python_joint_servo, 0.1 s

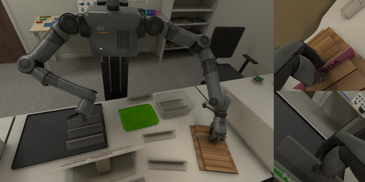R joints 30 53 -67 115 75 -101 -131, 317 -208 44, 1 0 -100, -96 -30 -1, 16, tips 16 29 124, 25 62 125, 6 60 124, -13 41 61. L joints 25 78 -59 73 116 -19 -37, 523 556 46, 2 1 -100, -98 21 -1, 16, tips 17 -31 124, 25 -63 124, 6 -63 125, -14 -63 121. Torso joints 727. Base. Camera 915 -9 814, -72 15 -68, 14 99 7
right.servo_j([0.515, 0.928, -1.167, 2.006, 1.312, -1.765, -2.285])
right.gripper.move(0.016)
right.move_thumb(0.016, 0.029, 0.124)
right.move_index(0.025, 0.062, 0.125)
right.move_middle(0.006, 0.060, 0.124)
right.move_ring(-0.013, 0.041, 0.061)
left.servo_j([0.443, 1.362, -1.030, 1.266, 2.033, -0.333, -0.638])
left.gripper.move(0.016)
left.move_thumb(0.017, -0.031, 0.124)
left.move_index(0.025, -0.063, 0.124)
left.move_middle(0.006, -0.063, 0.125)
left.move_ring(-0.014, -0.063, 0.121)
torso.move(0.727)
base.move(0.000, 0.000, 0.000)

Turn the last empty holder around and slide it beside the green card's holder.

right.servo_j([0.516, 0.927, -1.168, 2.004, 1.311, -1.764, -2.287])
right.gripper.move(0.012)
right.move_thumb(0.016, 0.030, 0.124)
right.move_index(0.025, 0.061, 0.125)
right.move_middle(0.006, 0.059, 0.124)
left.gripper.move(0.004)
left.move_thumb(0.017, -0.038, 0.124)
left.move_index(0.025, -0.059, 0.124)
left.move_middle(0.006, -0.058, 0.125)
left.move_ring(-0.014, -0.058, 0.121)
